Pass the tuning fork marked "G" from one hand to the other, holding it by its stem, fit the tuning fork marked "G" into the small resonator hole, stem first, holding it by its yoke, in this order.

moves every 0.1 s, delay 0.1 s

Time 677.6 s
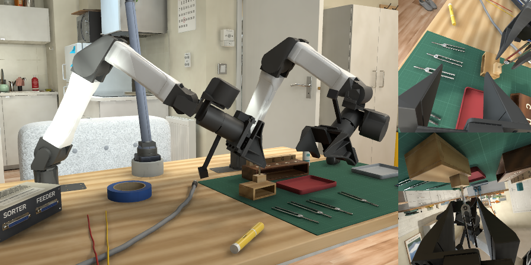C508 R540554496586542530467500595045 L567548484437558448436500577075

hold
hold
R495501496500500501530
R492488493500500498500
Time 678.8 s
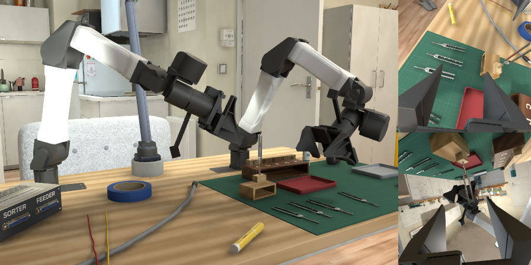C508 R521536488588538528470501595075 L567548484437558448436500577075

R487492498
hold
hold
hold
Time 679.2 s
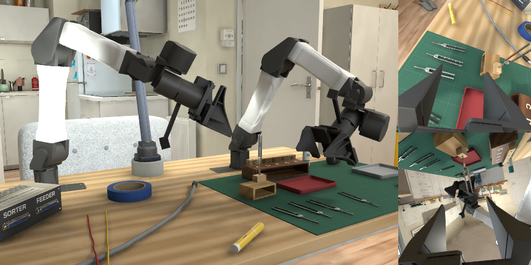C508 R516532487588538527470500595075 L567548484437558448436500577075

hold
hold
hold
hold
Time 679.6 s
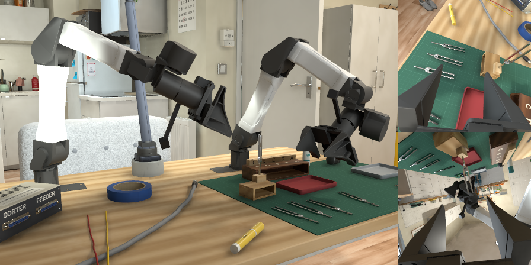C508 R516532487588538527470500595075 L567548484437558448436500577075

hold
hold
hold
hold
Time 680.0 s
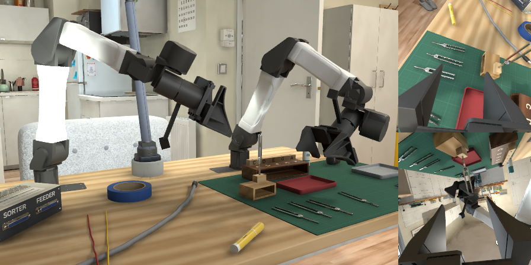C508 R516532487588538527470500595075 L567548484437558448436500577075

done
